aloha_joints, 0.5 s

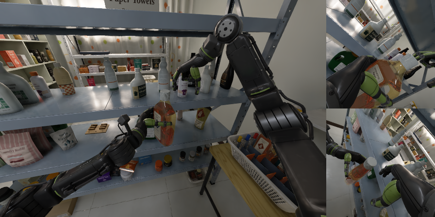R joints 98 29 -43 76 83 -103 -5, 531 -157 1277, 4 -3 -100, 64 77 0, 78, tips 15 0 124, 24 93 125, 6 94 125, -10 40 66, -22 39 59. L joints 55 28 -60 120 -2 -51 148, 520 -59 1166, 35 -94 0, -94 -35 -1, 96, tips 13 18 120, 20 -112 120, 3 -112 123, -13 -111 120, -30 -107 101. Torso joints 440. Base. Head -7 30. Camera 116 -12 1434, 86 -10 -50, -12 -99 0
[0.951, 0.481, -1.043, 2.096, -0.035, -0.887, 2.575, 1.00, 0.013, 0.018, 0.120, 0.020, -0.112, 0.120, 0.003, -0.112, 0.123, -0.013, -0.111, 0.120, -0.030, -0.107, 0.101, 1.703, 0.510, -0.753, 1.330, 1.446, -1.804, -0.079, 0.81, 0.015, 0.000, 0.124, 0.024, 0.093, 0.125, 0.006, 0.094, 0.125, -0.010, 0.040, 0.066, -0.022, 0.039, 0.059, 0.440, 0.000, 0.000, 0.000, -0.121, 0.520]

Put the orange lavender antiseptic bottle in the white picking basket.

[0.953, 0.482, -1.042, 2.096, -0.035, -0.886, 2.575, 1.00, 0.013, -0.012, 0.124, 0.022, -0.094, 0.125, 0.005, -0.094, 0.126, -0.012, -0.099, 0.123, -0.030, -0.104, 0.102, 1.704, 0.511, -0.752, 1.332, 1.447, -1.805, -0.077, 0.82, 0.015, 0.000, 0.124, 0.024, 0.093, 0.125, 0.006, 0.094, 0.125, -0.010, 0.040, 0.065, -0.021, 0.039, 0.058, 0.440, 0.001, -0.001, -0.004, -0.121, 0.520]
